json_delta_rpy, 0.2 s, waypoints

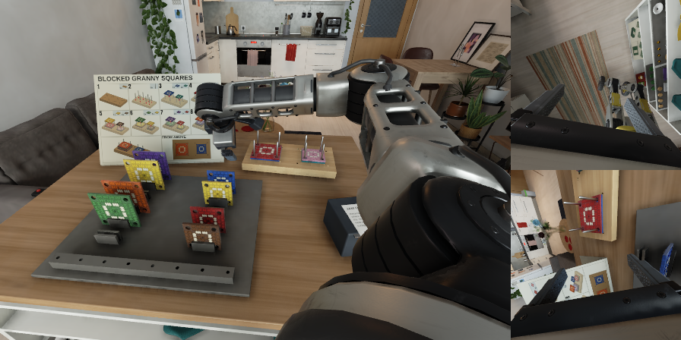R 507 -518 148, 35 -62 -71, -46 54 -70, 110. L 290 330 240, 0 0 -100, 0 -100 0, 110. Base. Head -53 34. Camera 93 -71 447, 49 -66 -56, -80 -60 0

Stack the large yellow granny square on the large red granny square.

{"right": {"position": {"x": 39.4, "y": 49.1, "z": 0.1}, "rotation": {"roll": -5.6, "pitch": 15.7, "yaw": 16.9}}, "left": {"position": {"x": 0.4, "y": -0.3, "z": 0.6}}, "head": {"pan": 0.1, "tilt": 0.0}}
